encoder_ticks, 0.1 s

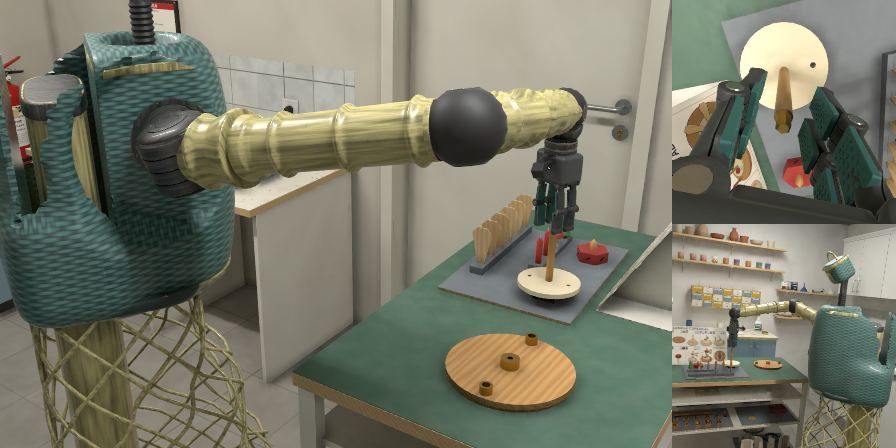R joints 109 49 66 94 101 79 36, 801 -303 1056, 0 0 -100, -10 99 0, 40. Torso joints 719. Base. Camera -107 -1533 1667, 31 87 -39, 94 -34 -2
3283,2603,2797,3122,3199,2951,2459,40,719,0,0,2048

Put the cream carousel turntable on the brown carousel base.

3275,2605,2792,3127,3187,2933,2464,0,718,0,0,2048
